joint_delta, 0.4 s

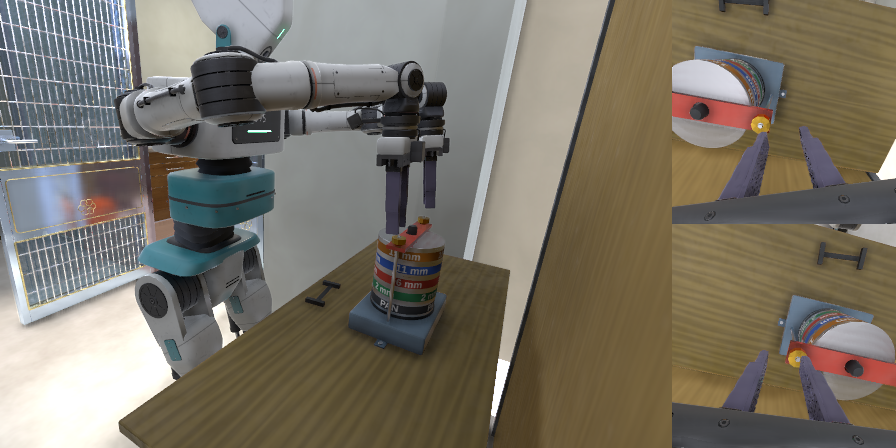R joints 100 23 -88 80 -86 95 -121, 537 -103 1034, 9 1 -100, 2 100 1, 44. L joints 96 27 -81 78 -94 97 -116, 566 148 1035, 14 0 -99, -22 97 -3, 44. Torso joints 370. Base. Camera 657 -741 1224, -34 89 -30, 92 38 7

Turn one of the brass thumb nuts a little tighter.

R471430491395515511469500 L465635498667418419672500 B500500500
